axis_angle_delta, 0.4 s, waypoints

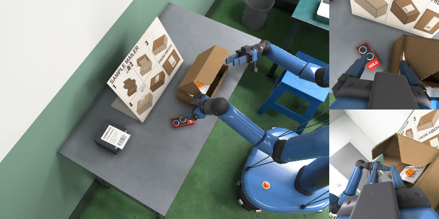R 548 -97 961, 46 86 24, 79 -27 -56, 38. L 616 180 895, 58 -11 -81, 0 -99 14, 94. Base. Camera 375 766 2180, 24 -36 -90, -87 -50 -3

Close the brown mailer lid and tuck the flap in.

right position: -3.2 1.6 2.0; rotation: -0.79 -0.40 -0.46 32.7; gripper: 5.8
left position: 0.0 0.0 -0.8; rotation: 1.00 0.03 0.05 1.0
base: 0.0 0.0 0.0
